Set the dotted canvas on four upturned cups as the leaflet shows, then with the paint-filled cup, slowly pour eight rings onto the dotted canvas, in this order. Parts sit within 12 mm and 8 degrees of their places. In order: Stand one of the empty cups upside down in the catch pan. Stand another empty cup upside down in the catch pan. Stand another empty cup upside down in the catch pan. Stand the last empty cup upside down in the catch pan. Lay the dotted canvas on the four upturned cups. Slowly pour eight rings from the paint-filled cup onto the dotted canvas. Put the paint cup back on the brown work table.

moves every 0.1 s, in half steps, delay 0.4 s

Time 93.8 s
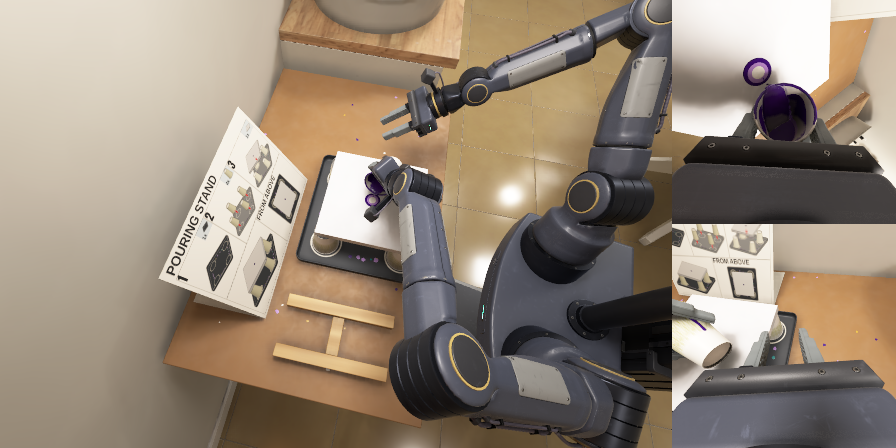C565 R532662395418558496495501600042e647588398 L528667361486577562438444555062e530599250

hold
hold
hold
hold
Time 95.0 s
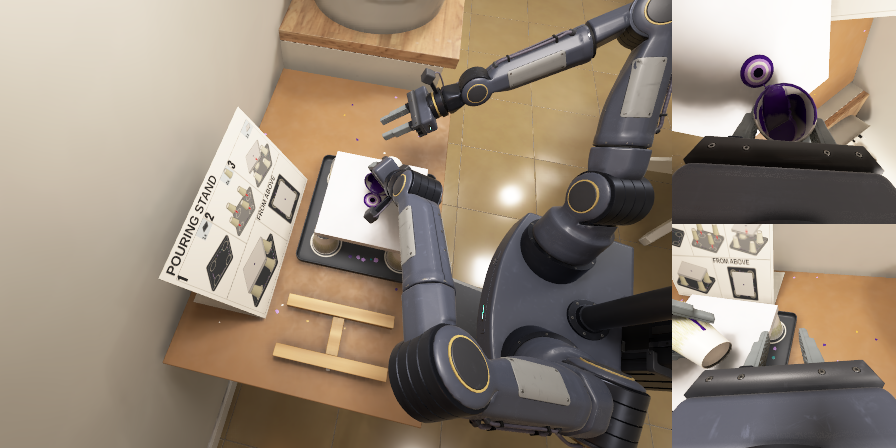C565 R532662395418558496495501600042e647588398 L528667361486576563438444554062e529599249

hold
hold
L501496496
hold
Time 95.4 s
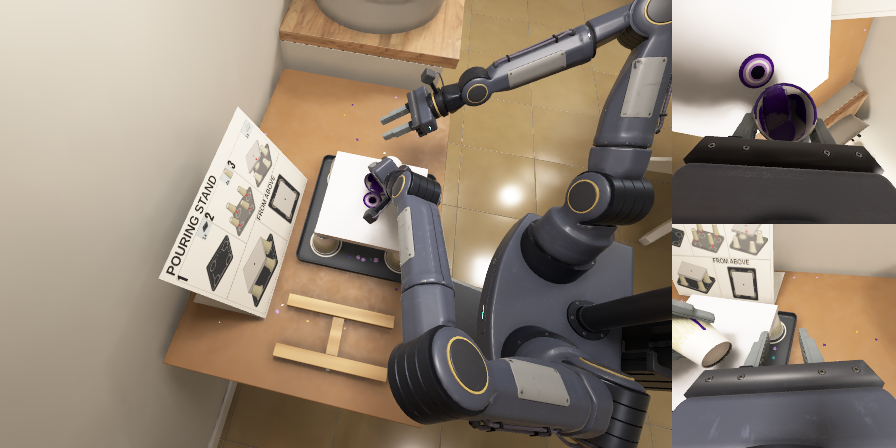C565 R532662395418558496495501600042e647588398 L528667361487576564437443554062e529599249

L501496498503500499500
L501498498
hold
hold
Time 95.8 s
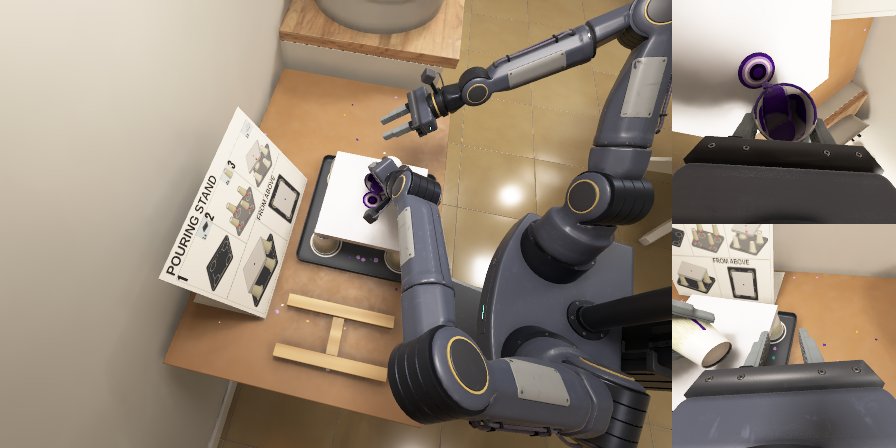C565 R532662395418558496495501600042e647588398 L528667361487576564437443554062e529599249

hold
hold
hold
hold
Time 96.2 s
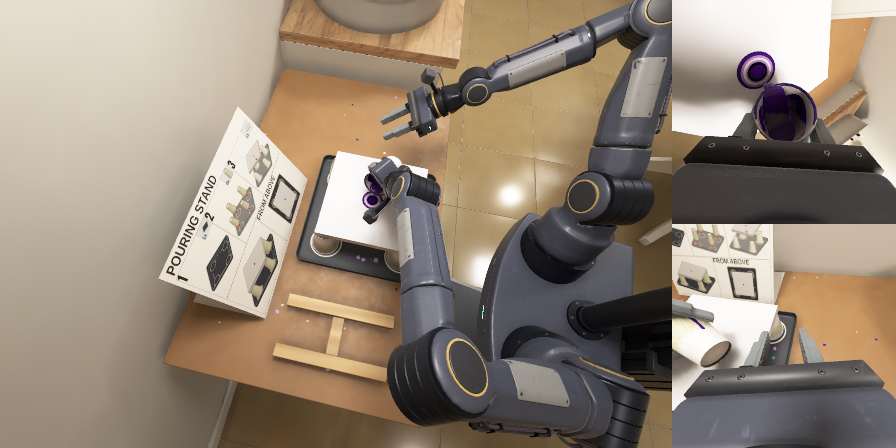C565 R532662395418558496495501600042e647588398 L528667361487575565437443553062e529599248

hold
hold
hold
hold
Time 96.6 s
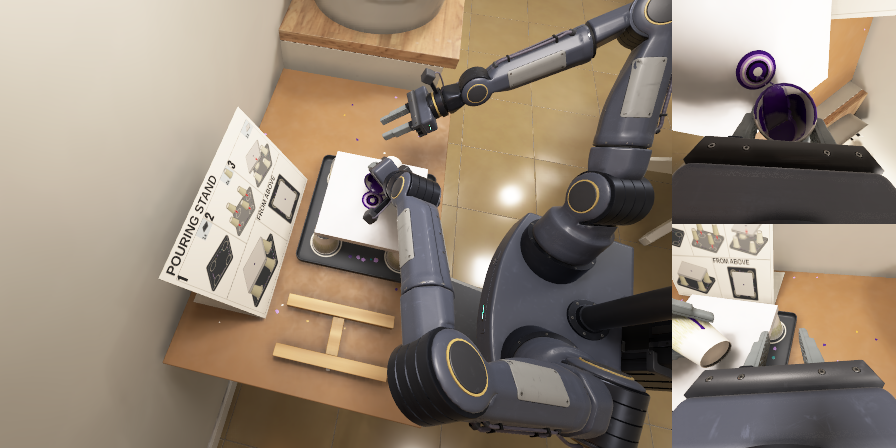C565 R532662395418558496495501600042e647588398 L528667361487575565437443553062e529599248

hold
hold
hold
L503498499489500507500
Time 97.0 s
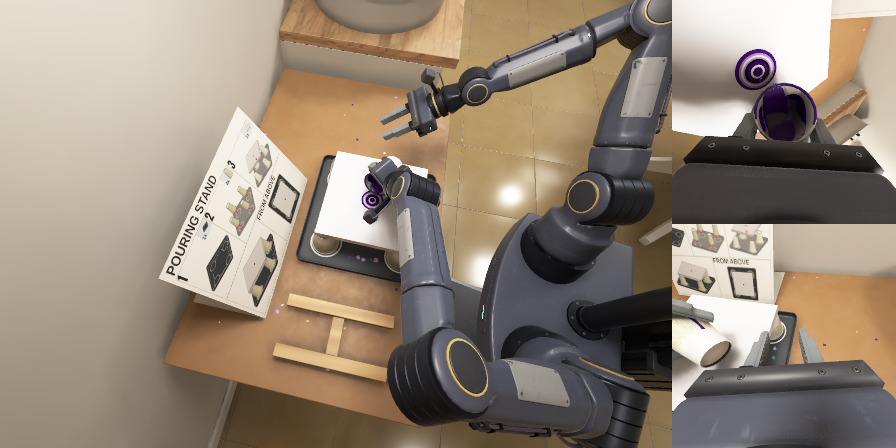C565 R532662395418558496495501600042e647588398 L528667361487575565437443553062e529599248

L503498499478500514500
L504498501474500519500
L503500499474500519500
L501498498483500513500
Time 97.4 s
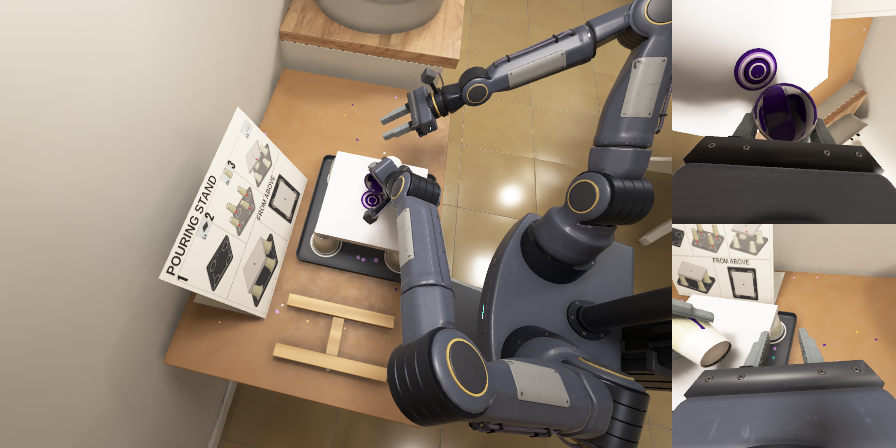C565 R532662395418558496495501600042e647588398 L528667361487575565437443553062e529599248

hold
hold
hold
hold
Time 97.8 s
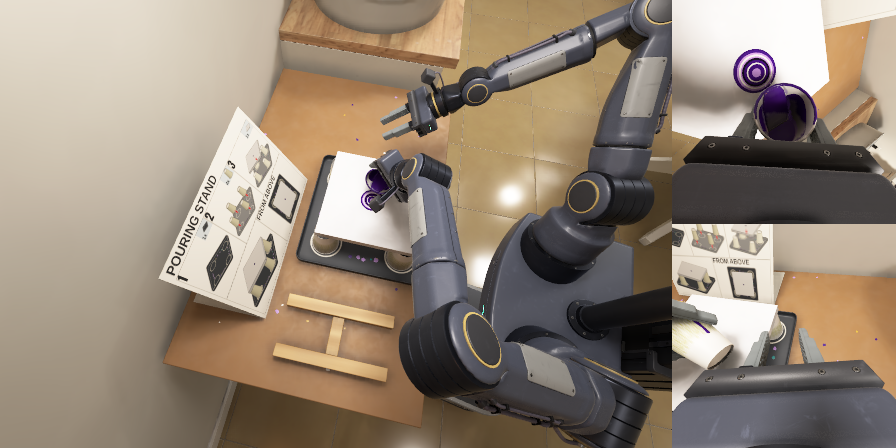C565 R532662395418558496496501600042e647588398 L529667361478583552444446563062e533595256

hold
hold
hold
hold
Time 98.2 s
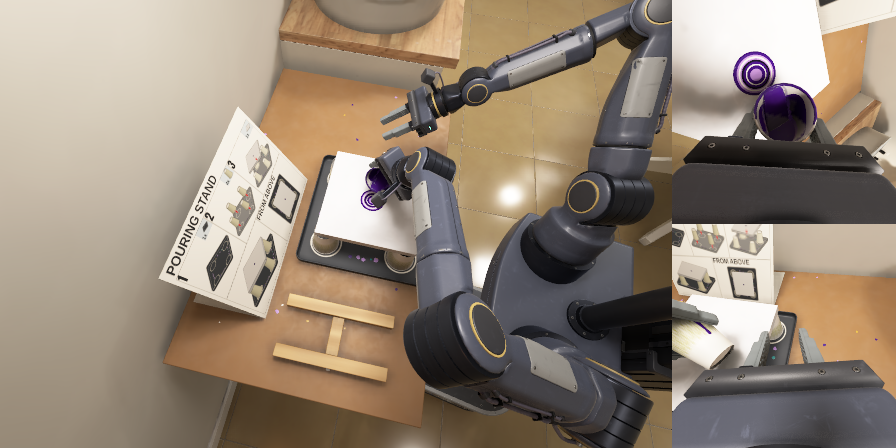C565 R532662395418558496495501600042e647588398 L528667361476584549445447564062e534595258

hold
hold
hold
hold
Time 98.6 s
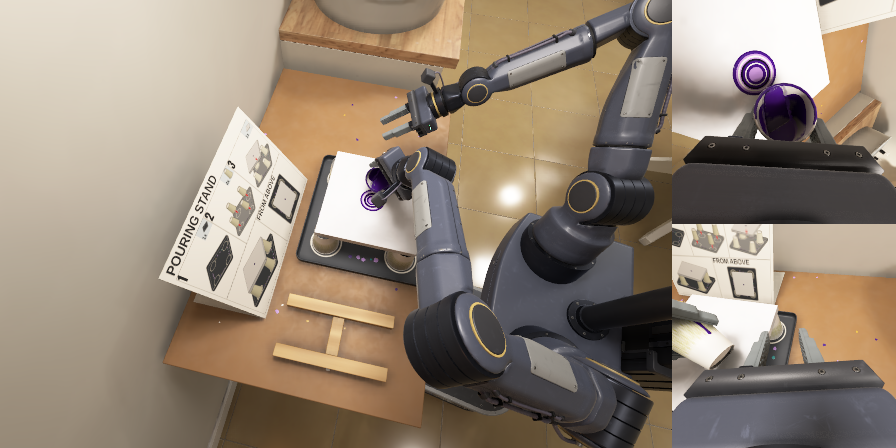C565 R532662395418558496495501600042e647588398 L529667361476584549445447564062e534595258

L503496497497500503500
L503496499492500506500
L503494499483500511500
L501492498478500515500
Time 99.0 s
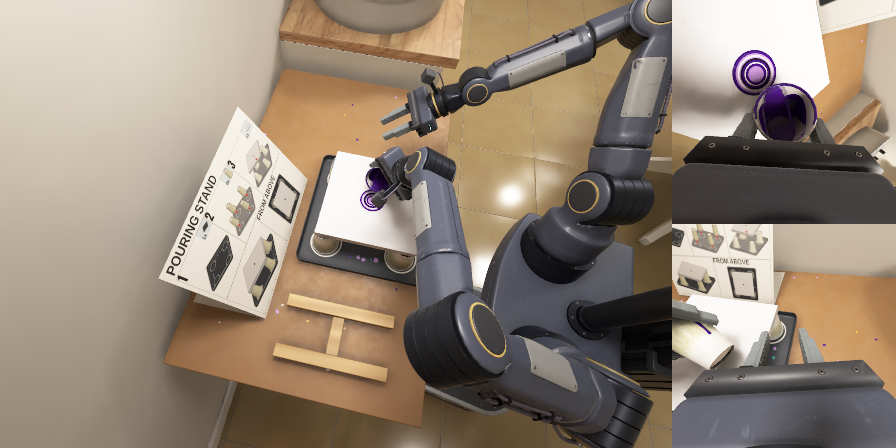C565 R532662395418558496495501600042e647588398 L529667361476584549445447564062e534595258

L501486498471500522500
L498486493469500523500
L483486471469502523500
L465486443473506522500
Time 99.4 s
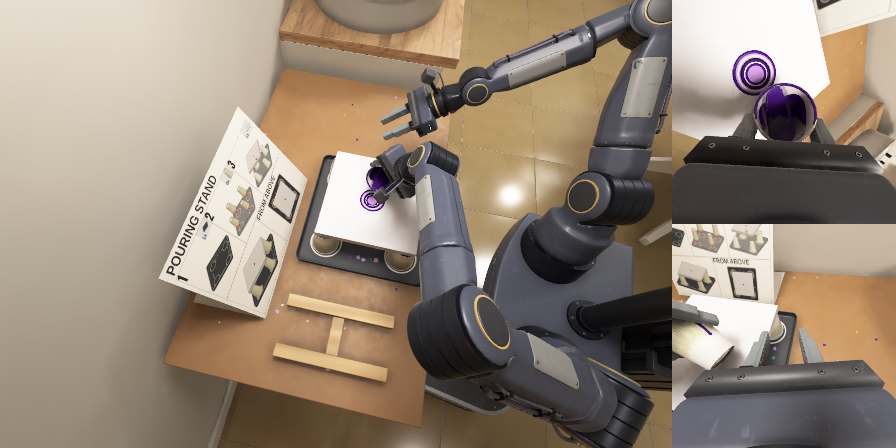C565 R532662395418558496496501600042e647588398 L529666361473586544447449567062e536594261

L448488418481508519500
L440494405484510516500
L436494399486510514500
L434494398488510515500e490482420
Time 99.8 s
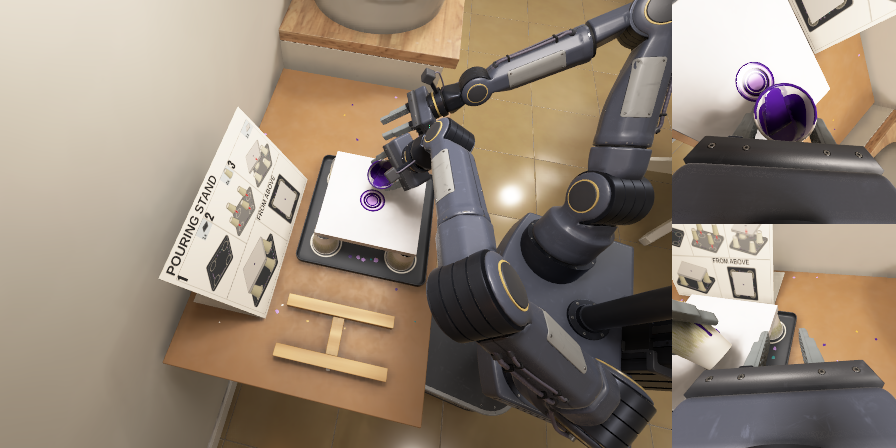C565 R532662395418557496496501600042e647588398 L528664360460588525455457578062e542591270

L435494401489510513500
L436494399487512512500
L437492402487512512500
L437492402488510515500
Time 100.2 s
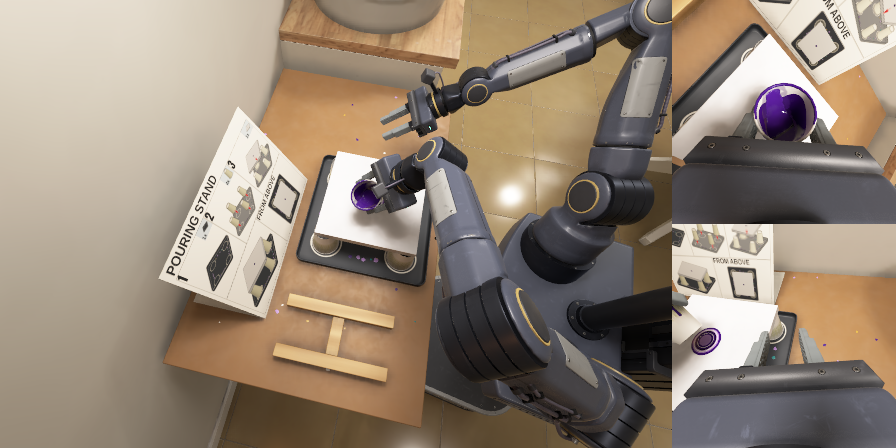C565 R531662395418558496495501600042e647588398 L515662341450585517465463586062e541585258

L437494402488510515500
L434494398488510515500
L434494398489510513500
L436492399489510513500e520492437
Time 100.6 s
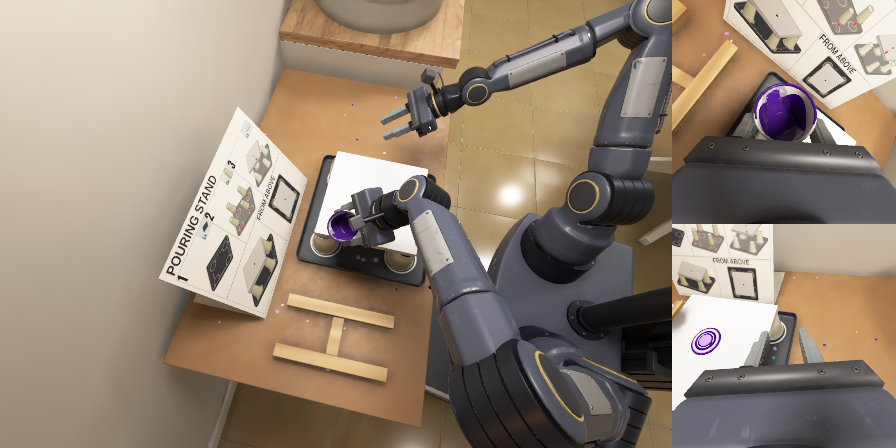C565 R532662395418558496495501600042e647588398 L502661321444582514476468592062e541581241

L435492401489512513500
L436494405489512513500
L429496407488510515500
L422498413488510515500
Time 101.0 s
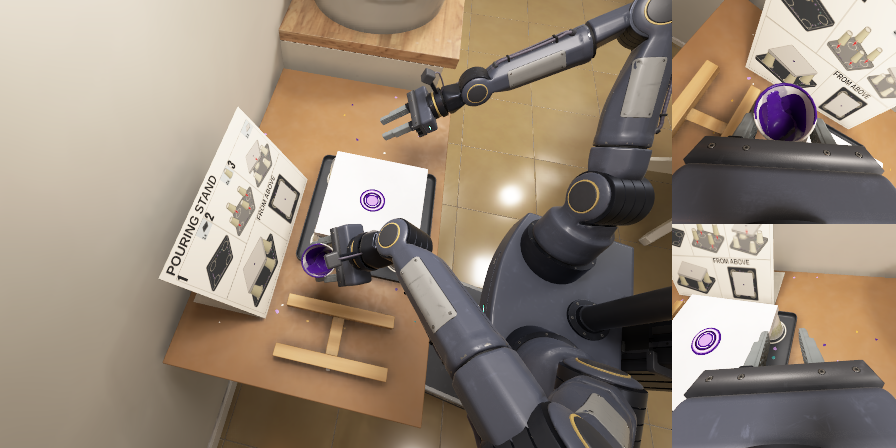C565 R532662395418558496495501600042e647588398 L488660301437577512486473595062e546578228

L414500425489510513500
L404502435489510513500
L399508450490508511500
L393510460490508511500
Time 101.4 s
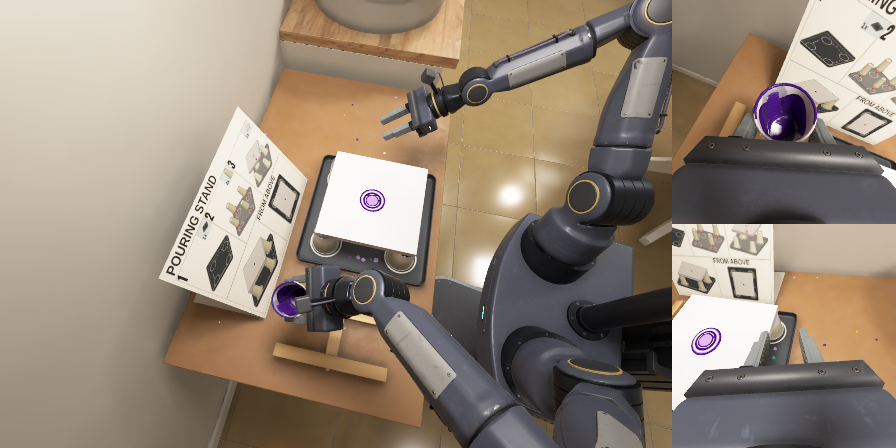C565 R532662395418557496495501600042e647588398 L474659281431571511496481598062e550577217

L390512476492508510500
L386514485494506511500e441568511
L390518499495506509500
L390526506495506509500
